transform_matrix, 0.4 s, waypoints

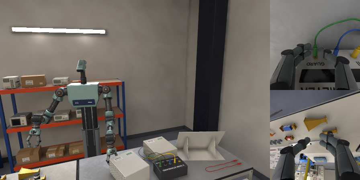R 492 -372 231, 38 -12 -92, 2 99 -12, 25, tips 0 -22 146, 12 20 147, -12 20 147. L 560 301 48, 15 8 -99, -42 91 1, 21, tips 0 20 145, 12 -18 146, -12 -18 146. Base. Camera 1817 392 939, -98 9 -19, 10 100 -2
right matrix: -0.924 0.023 0.383 0.492 -0.026 0.992 -0.121 -0.372 -0.383 -0.122 -0.916 0.231; gripper: 0.025; thumb: 0.000 -0.022 0.146; index: 0.012 0.020 0.147; middle: -0.012 0.020 0.147
left matrix: -0.893 -0.425 0.148 0.560 -0.416 0.905 0.084 0.301 -0.170 0.014 -0.985 0.048; gripper: 0.021; thumb: 0.000 0.020 0.145; index: 0.012 -0.018 0.146; middle: -0.012 -0.018 0.146
base: 0.000 0.000 0.000

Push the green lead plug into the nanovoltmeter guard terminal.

right matrix: -0.923 0.023 0.383 0.491 -0.026 0.992 -0.122 -0.372 -0.383 -0.123 -0.916 0.231
left matrix: -0.893 -0.425 0.148 0.559 -0.417 0.905 0.084 0.301 -0.170 0.013 -0.985 0.049; gripper: 0.012; thumb: 0.000 0.015 0.145; index: 0.012 -0.014 0.146; middle: -0.012 -0.014 0.146
